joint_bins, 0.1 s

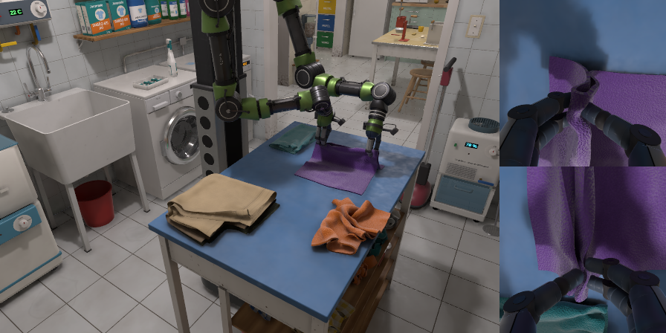R joints -37 -4 102 35 -74 124, 367 76 939, -1 5 -100, 2 -100 -5, 1, tips 0 -8 141, 12 11 144, -12 10 145. L joints -10 17 78 36 -87 102, 568 78 938, 0 5 -100, 2 -100 -5, 0, tips 0 6 140, 12 -9 144, -12 -9 144. Torso joints 780. Base. Camera 916 -1220 1638, -51 70 -51, 82 57 -3

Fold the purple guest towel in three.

135 124 133 135 126 122 0 128 128 128 128 128 128 128 128 128 122 128 131 122 129 133 0 128 128 128 128 128 128 128 128 128 128 128 128 128
